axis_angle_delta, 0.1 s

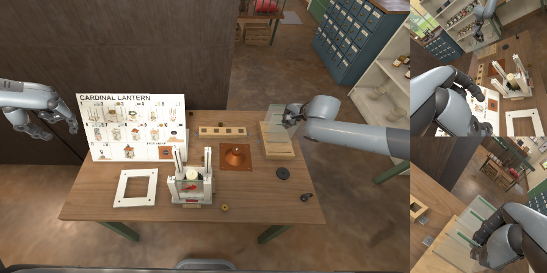R 637 -323 1011, 0 0 -100, 100 0 0, 0, tips 16 40 123, 24 53 125, 6 53 124, -13 41 61. L 386 331 1271, 0 0 -100, -50 86 0, 20, tips 17 -21 123, 26 -72 124, 6 -43 75, -13 -40 67. Base. Head 1 53. Camera 125 1 1600, 60 1 -80, 2 -100 0

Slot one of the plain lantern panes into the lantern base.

right position: 0.0 0.0 0.5; rotation: -0.35 0.92 -0.18 0.1; thumb: 0.7 3.6 -2.1; index: -0.2 -2.1 -1.0; middle: 0.0 -1.8 -1.1; ring: 0.0 0.0 -0.2
left position: 0.0 0.0 0.0; thumb: 0.0 0.0 0.0; index: 0.0 0.0 0.0; middle: 0.0 -0.1 -0.1; ring: 0.0 0.0 -0.1
base: 0.0 0.0 0.0
